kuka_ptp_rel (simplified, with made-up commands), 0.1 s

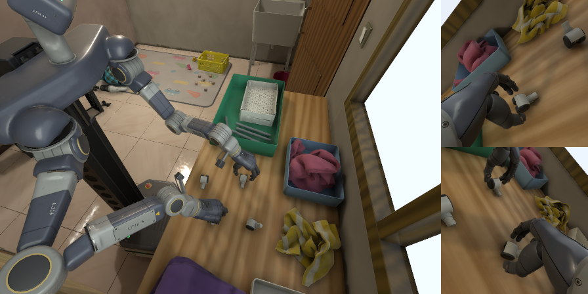R joints 65 82 -111 107 52 -41 39, 482 -218 37, 0 0 -100, 94 34 0, 51, tips 15 14 124, 24 79 125, 7 80 125, -10 40 66, -21 39 60. L joints -15 42 -20 70 -2 -76 26, 597 -27 39, 0 1 -100, -99 15 0, 50, tips 15 -15 125, 24 -80 126, 6 -80 126, -10 -40 66, -22 -39 60. Torso joints 574. Base. Camera 547 -509 788, -7 64 -76, 99 12 1

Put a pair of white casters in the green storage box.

R: PTP_REL {A1 -0.02, A2 -0.74, A3 -0.34, A4 -0.25, A5 -0.90, A6 0.08, A7 0.20}
R: GRIP(41.4)
L: PTP_REL {A1 -0.01, A2 -0.35, A3 -0.03, A4 -0.42, A5 -0.14, A6 0.74, A7 0.12}
L: GRIP(38.6)
L: SET_thumb({thumb_x -0.9, thumb_y -1.0, thumb_z 0.0})
